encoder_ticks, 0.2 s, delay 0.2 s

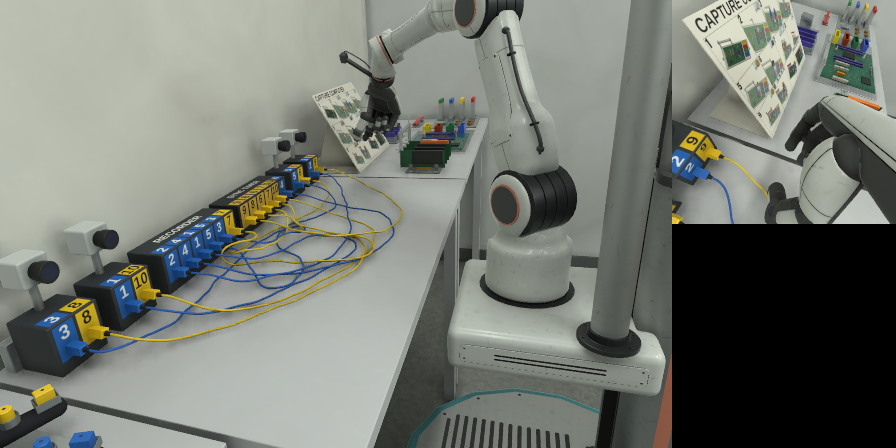R joints 48 17 89 -20 50 42, 535 -495 135, 37 18 -91, -1 -98 -20, 33, tips 22 28 161, 22 104 162, 9 61 105, -14 57 94, -30 56 84. Torso joints 344. Base. Camera 86 891 429, 35 -87 -36, -94 -34 -8
2599,2237,3055,1820,2621,2524,33,22,28,161,22,104,162,9,61,105,-14,57,94,-30,56,84,344,0,0,2048

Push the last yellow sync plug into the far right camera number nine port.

2614,2219,3065,1827,2635,2495,34,22,28,161,22,104,163,9,62,105,-14,57,94,-30,56,85,344,0,0,2048
